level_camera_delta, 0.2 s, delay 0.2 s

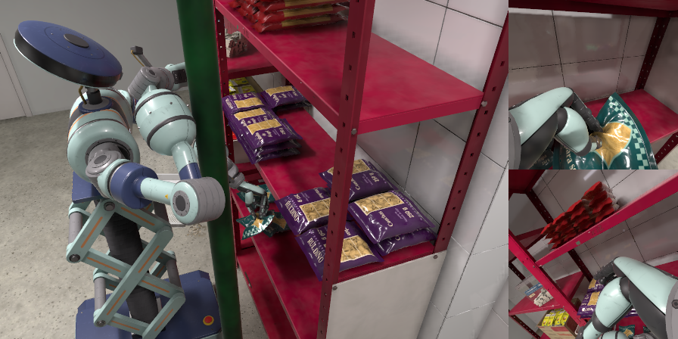R -225 455 1110, -25 40 88, 95 -6 29, 96, tips 15 -12 123, 21 106 124, 4 106 125, -13 107 122. L -15 999 1092, 11 83 -54, -97 -2 -23, 2, tips 14 -32 124, 23 -47 125, 7 -51 126, -10 -43 56. Camera 1792, -2 59 81, 100 3 0

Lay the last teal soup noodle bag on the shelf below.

R500500500500500500500 L577568515510490495498t503485495i498507497m499509496r500500500
